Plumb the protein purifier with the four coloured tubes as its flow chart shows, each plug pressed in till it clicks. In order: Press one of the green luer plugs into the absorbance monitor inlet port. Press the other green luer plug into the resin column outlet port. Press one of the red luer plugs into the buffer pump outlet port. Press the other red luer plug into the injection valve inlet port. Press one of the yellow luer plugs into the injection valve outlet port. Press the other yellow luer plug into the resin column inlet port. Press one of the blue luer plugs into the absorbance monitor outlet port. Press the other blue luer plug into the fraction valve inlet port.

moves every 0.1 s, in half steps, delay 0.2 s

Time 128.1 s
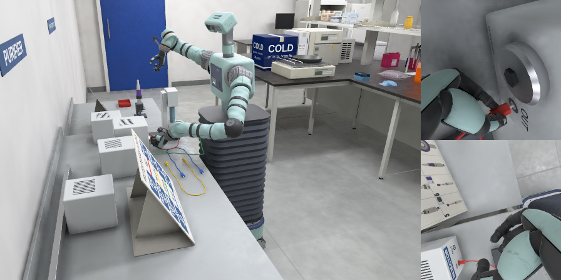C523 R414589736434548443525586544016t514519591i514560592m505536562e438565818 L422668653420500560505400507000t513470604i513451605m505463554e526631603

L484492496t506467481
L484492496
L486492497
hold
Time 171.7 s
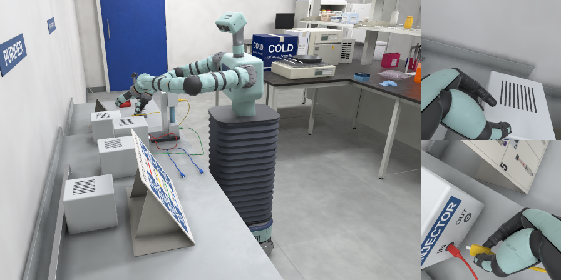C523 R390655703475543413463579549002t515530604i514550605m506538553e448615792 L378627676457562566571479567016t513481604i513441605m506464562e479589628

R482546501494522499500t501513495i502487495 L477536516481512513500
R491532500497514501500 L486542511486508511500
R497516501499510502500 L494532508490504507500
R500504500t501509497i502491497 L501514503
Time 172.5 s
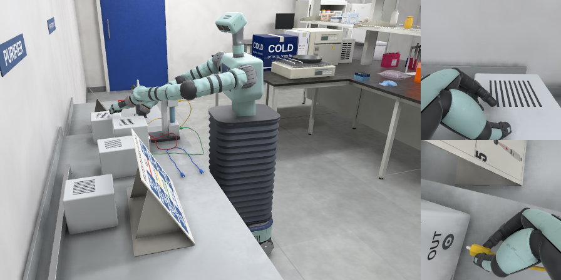C523 R385670704458539418475582552002t515529604i513550605m506538553e451623786 L371639679456568558580500560016t513481604i513441605m506464562e475597636

hold
hold
R503494499 L505496502
hold
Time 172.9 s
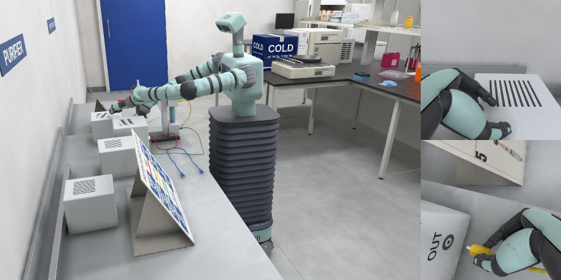C523 R384670704458539418475582552003t515529605i513551605m506538553e451623786 L371639679456568558580500560016t513481604i513441605m506464562e475597636

hold
L504496502
hold
R502494501 L504498502
R494490495498508504500e496492489 L504510500
R484486491497514507500e492486479 L504520500
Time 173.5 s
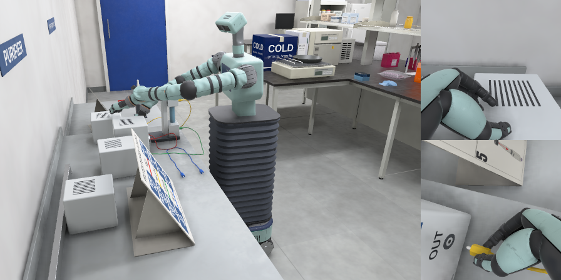C523 R384669704458539418475582552003t515529605i513551605m506538553e451622786 L371639680456568558580500560016t513481604i513441605m506464562e475597636

R484490491498510505500e492486479 L503522499
R487492494e493488482 L503520499
R490496498499502502500e493490486 L504514502
R492498499e495490487 Lt498497500i499501500
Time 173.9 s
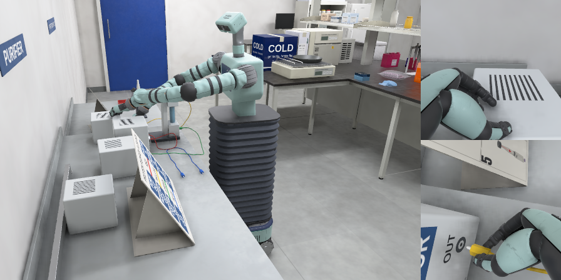C523 R381667702451536421476582552003t515529605i513551605m506538553e449619783 L371643679456568558580500560016t515481604i514441605m506464562e475599637

R493498497 Lt498492499i499507499m500500498
R495498498 Lt498487497i500512497m500500497
Lt498487496i500513497
Lt498494498i500509498m500500497
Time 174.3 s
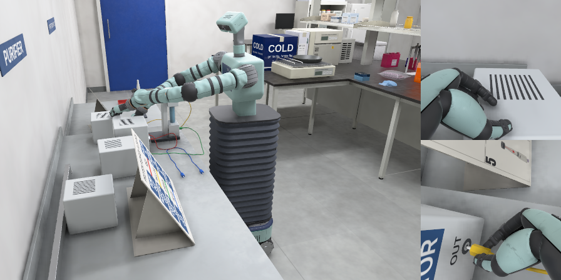C523 R379667702450536421476582552003t515529605i513551605m506538553e449618781 L371643679455568558580501560010t515475604i514442605m506463561e475599638

R500496500 Lt498502500i499502500m500500497
Lt498506502i499496502
Lt498508502i499495502m500500497
Lt498508502i499494502
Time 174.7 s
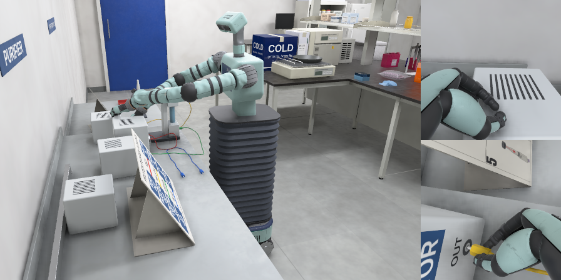C523 R379667701450536421476582552003t515529605i513551605m506538553e449618781 L371644679456568558580501560000t515469602i515450603m506463557e475600638

Lm499500500
Lt497506502i498493502m500500502
Lm500500503
Lt497506502
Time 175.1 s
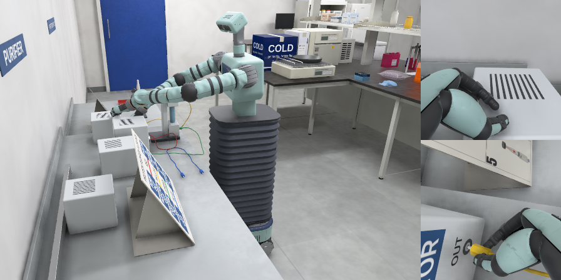C523 R379667701450536421476582552002t515529605i513551605m506538553e449618781 L371643679456568558580500560004t516473603i515449603m505463557e475600638

Lm500500502
hold
Lm500500502
Li499493502
